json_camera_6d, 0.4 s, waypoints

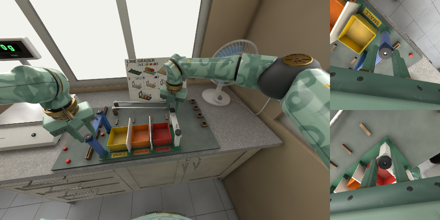R 37 -4 546, 0 72 69, 94 23 -23, 31. L -278 92 395, 0 72 70, -79 43 -44, 31. Base. Camera 532, 0 -72 -70
{"right": {"position": [0.037, -0.004, 0.546], "rotation": [0.329, -0.653, 0.682, 0.944, 0.231, -0.234], "gripper": 0.031}, "left": {"position": [-0.278, 0.092, 0.395], "rotation": [0.610, 0.550, -0.570, -0.792, 0.427, -0.436], "gripper": 0.031}, "base": [0.000, 0.000, 0.000]}

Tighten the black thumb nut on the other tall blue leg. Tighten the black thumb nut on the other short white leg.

{"right": {"position": [0.036, -0.004, 0.545], "rotation": [0.333, -0.652, 0.681, 0.943, 0.233, -0.238], "gripper": 0.000}, "left": {"position": [-0.278, 0.092, 0.395], "rotation": [0.607, 0.552, -0.573, -0.795, 0.425, -0.433], "gripper": 0.000}, "base": [0.000, 0.000, 0.000]}
